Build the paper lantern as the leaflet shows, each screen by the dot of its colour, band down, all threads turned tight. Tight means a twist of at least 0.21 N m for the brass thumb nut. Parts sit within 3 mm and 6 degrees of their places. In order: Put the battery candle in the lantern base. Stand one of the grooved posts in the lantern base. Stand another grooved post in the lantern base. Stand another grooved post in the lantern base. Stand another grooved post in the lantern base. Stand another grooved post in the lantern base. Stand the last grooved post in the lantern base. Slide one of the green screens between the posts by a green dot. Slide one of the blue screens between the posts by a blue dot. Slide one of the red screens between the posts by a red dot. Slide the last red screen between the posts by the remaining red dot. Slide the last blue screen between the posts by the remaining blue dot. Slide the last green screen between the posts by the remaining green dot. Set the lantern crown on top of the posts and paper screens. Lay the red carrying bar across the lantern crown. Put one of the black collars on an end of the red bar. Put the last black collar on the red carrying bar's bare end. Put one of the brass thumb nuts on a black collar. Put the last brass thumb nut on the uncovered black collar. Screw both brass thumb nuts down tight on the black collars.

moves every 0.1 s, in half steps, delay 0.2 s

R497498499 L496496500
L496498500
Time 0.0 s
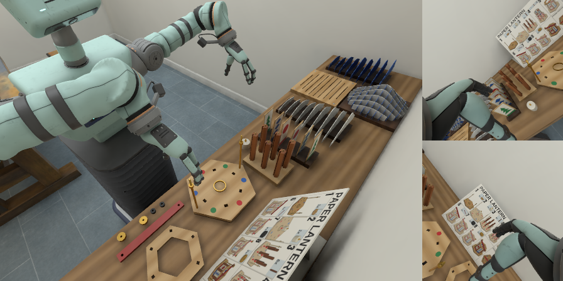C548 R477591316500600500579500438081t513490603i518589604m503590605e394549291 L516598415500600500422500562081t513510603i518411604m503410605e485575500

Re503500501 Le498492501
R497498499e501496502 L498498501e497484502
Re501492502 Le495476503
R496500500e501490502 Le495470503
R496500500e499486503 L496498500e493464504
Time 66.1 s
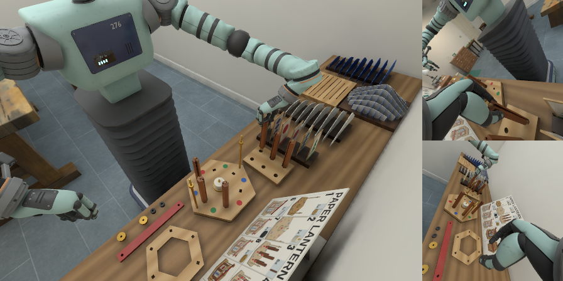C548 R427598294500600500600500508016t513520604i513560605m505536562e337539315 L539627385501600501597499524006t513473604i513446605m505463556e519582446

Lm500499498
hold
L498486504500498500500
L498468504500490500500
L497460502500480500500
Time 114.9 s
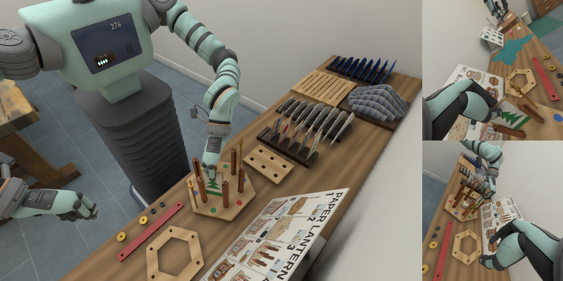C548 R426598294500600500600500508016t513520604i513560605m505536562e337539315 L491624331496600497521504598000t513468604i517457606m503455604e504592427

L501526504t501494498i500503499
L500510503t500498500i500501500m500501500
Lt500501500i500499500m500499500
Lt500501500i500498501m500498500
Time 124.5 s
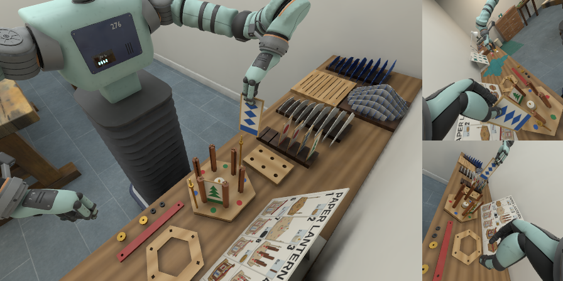C548 R426598294500600500600500508016t513520604i513560605m505536562e337539315 L518579358496600500563502577000t513466604i518455605m504455605e523565439

L478498482498538501500
L483508485497536500500
L487520487497536500500
L490532490498538501500
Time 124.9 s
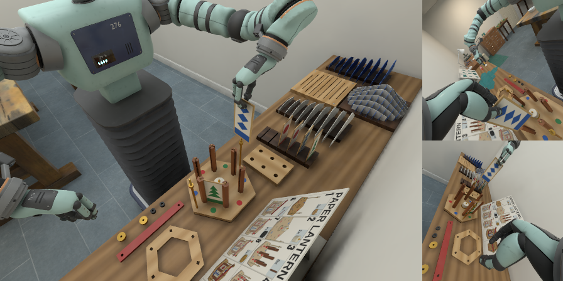C548 R426598294500600500600500508016t513520604i513560605m505536562e336539315 L513579352496600500583503556000t513466604i518455605m504455605e518562429

L492544496498538501500
L496552501497536500500
L498552504497528500500
L499544506500520500500
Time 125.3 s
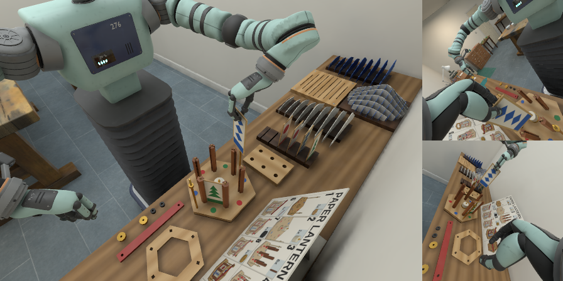C548 R426599294500600500600500508016t513520604i513560605m505536562e336539315 L511589350495600500595505530000t513466604i518455605m504455605e513563421

L501526504500510500500
Lt500492497i499506498m500503499
hold
hold
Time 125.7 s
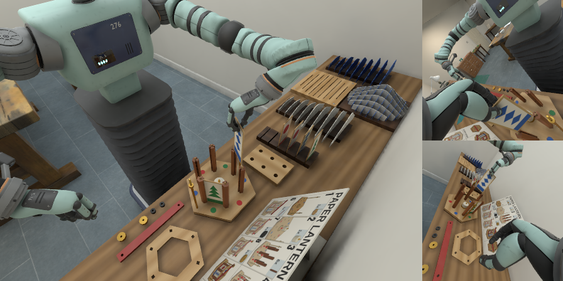C548 R426598294500600500600500508016t513520604i513560605m505536562e336539315 L511595350495600500598505521000t513466604i518455605m504455605e511565419

hold
hold
L499496506
hold
L501498504
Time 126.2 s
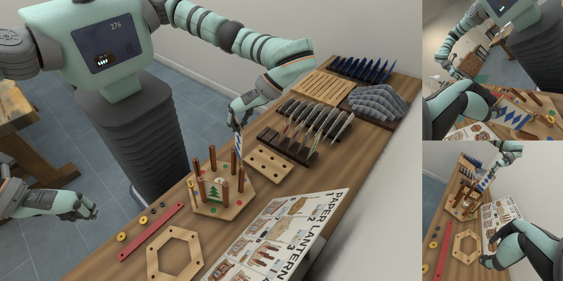C548 R426599294500600500600500508016t513520604i513560605m505536562e336539315 L511595351495600500597505522000t513466604i518455605m503455605e511565419

L501498504
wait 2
L499498506
L498498507497498500500
L498498507
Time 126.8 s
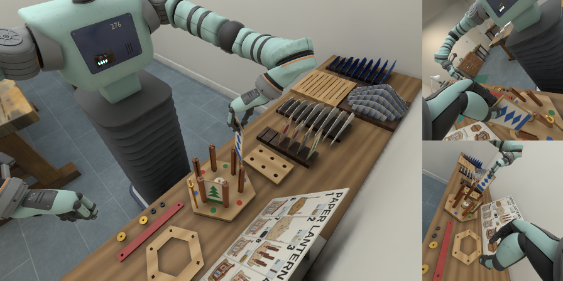C548 R426598294500600500600500508016t513520604i513560605m505536562e336539315 L511595351495600500597505522000t513466604i518455605m503455605e511565419

hold
hold
hold
hold
L500500503
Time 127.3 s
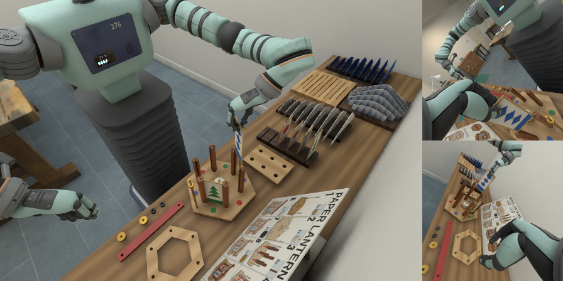C548 R426598294500600500600500508016t513520604i513560605m505536562e336539315 L511595351495600499597505523000t513466604i518455605m503455605e512566420

L500504503
L498508504
L498508504
L500504503
L500502503
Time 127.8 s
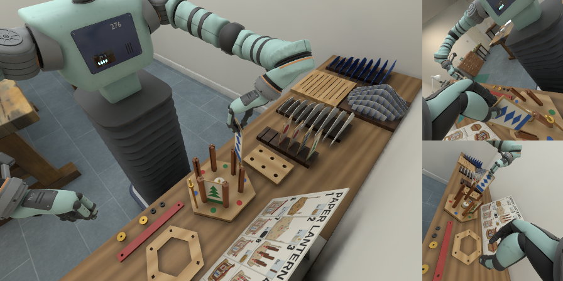C548 R426598294500600500600500508016t513520604i513560605m505536562e336539315 L511597351495600499597505523000t513466604i518455605m503455605e512568420

L500502503
hold
L499498506
hold
